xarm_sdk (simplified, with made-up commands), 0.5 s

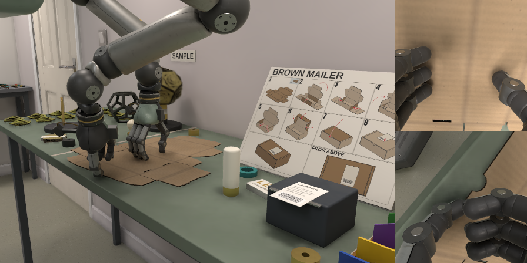R 265 -9 18, 24 23 -94, 70 63 34, 0, tips 0 -2 146, 23 11 109, 0 11 109, -23 11 109. L 459 13 20, 0 0 -100, 100 -1 0, 65, tips 0 43 145, 23 -39 146, 0 -40 146, -23 -40 146. Base. Camera -219 -758 322, 74 64 -23, 65 -76 0
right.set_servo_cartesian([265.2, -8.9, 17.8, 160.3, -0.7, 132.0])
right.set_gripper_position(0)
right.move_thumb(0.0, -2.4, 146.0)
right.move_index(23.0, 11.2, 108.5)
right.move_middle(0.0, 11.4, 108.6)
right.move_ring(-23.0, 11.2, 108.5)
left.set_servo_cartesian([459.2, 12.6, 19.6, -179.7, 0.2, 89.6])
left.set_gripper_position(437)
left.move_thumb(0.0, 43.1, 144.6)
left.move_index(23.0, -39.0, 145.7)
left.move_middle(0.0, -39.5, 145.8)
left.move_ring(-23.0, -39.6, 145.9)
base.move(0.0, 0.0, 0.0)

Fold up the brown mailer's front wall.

right.set_servo_cartesian([273.4, -11.6, 20.3, 160.1, -0.1, 131.7])
right.move_thumb(0.0, 0.8, 145.0)
right.move_index(23.0, 10.4, 108.8)
right.move_middle(0.0, 11.6, 108.5)
right.move_ring(-23.0, 10.4, 108.8)
left.set_servo_cartesian([458.2, 14.4, 6.9, -180.0, 0.1, 90.1])
left.set_gripper_position(411)
left.move_thumb(0.0, 39.9, 145.5)
left.move_index(23.0, -38.9, 146.8)
left.move_middle(0.0, -39.6, 146.9)
left.move_ring(-23.0, -37.7, 146.9)
base.move(0.2, 0.0, 0.0)
